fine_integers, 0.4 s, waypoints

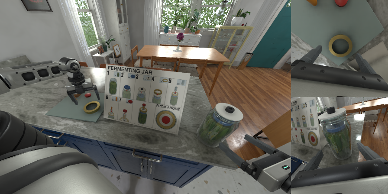R 420 -153 112, 65 68 -34, 72 -69 0, 110. L 300 554 83, -1 0 -100, 79 -61 0, 108. Base. Head 31 40. Camera 113 44 462, 65 40 -64, 52 -86 0
41988,-15252,11152,-20830,-8855,-14541,11000,30006,55359,8263,-28153,-13908,100,10813,0,0,0,5445,7000

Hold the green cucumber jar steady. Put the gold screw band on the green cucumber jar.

41997,-15216,11074,-20823,-8856,-14547,11000,30109,55188,7663,-28142,-13963,-8,10813,2,0,0,5322,6818
